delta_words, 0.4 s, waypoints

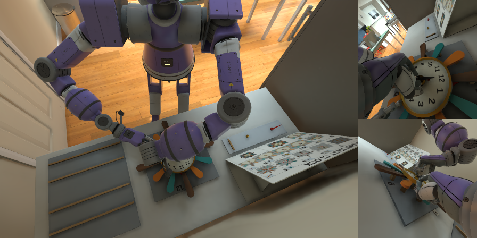R -119 767 269, 48 85 -21, 78 -52 -35, 0, tips 33 78 95, 29 110 122, 5 40 64, -10 37 58. L 12 734 227, 0 100 0, -72 0 -70, 7, tips 18 -31 107, 18 -61 109, 6 -45 63, -10 -43 55. Base. Camera 785, 3 88 48, 100 -3 0

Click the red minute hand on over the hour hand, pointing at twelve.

R right 3 down 5 near 1 tipaway 1 tipleft 2t500500500i500505497m500500500r500500500 L right 1 down 1 near 1 tipaway 0 open 8t500505499i499492499m500501510r500503509 B500500500
